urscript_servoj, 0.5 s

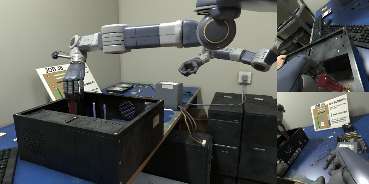R joints 26 66 -58 46 109 -84 -10, 565 -64 215, -59 58 -56, 74 67 -9, 8, tips 18 30 106, 18 64 108, 7 43 74, -10 40 66, -21 40 59. L joints 49 87 -92 33 63 -114 132, 458 579 185, -2 -1 -100, 89 -45 -1, 23, tips 16 -28 125, 22 -67 126, 4 -64 125, -13 -59 121, -28 -61 109. Torso joints 670. Base. Camera -421 692 411, 88 -40 -24, -42 -91 -2
servoj([0.4499, 1.1512, -1.0048, 0.8033, 1.9106, -1.4579, -0.1693]) # right
rq_move(234) # right
set_thumb([0.018, 0.030, 0.106]) # right
set_index([0.018, 0.064, 0.108]) # right
set_middle([0.007, 0.043, 0.074]) # right
set_ring([-0.010, 0.040, 0.066]) # right
set_little([-0.021, 0.040, 0.059]) # right
servoj([0.8613, 1.5120, -1.6013, 0.5736, 1.1015, -1.9837, 2.2996]) # left
rq_move(195) # left
set_thumb([0.016, -0.028, 0.125]) # left
set_index([0.022, -0.067, 0.126]) # left
set_middle([0.004, -0.064, 0.125]) # left
set_ring([-0.013, -0.059, 0.121]) # left
set_little([-0.028, -0.061, 0.109]) # left
set_torso([0.670])
set_base([0.000, 0.000, 0.0000])

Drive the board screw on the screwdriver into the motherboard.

servoj([0.4524, 1.1607, -1.0024, 0.8130, 1.9133, -1.4619, -0.1541]) # right
rq_move(233) # right
set_thumb([0.018, 0.030, 0.107]) # right
set_middle([0.007, 0.043, 0.075]) # right
set_ring([-0.010, 0.040, 0.065]) # right
set_little([-0.022, 0.040, 0.059]) # right
servoj([1.0591, 1.5558, -1.6721, 1.0096, 1.0579, -1.8416, 2.1082]) # left
rq_move(234) # left
set_thumb([0.020, -0.056, 0.115]) # left
set_index([0.020, -0.045, 0.118]) # left
set_middle([0.004, -0.057, 0.123]) # left
set_torso([0.663])
set_base([0.000, 0.000, 0.0001])
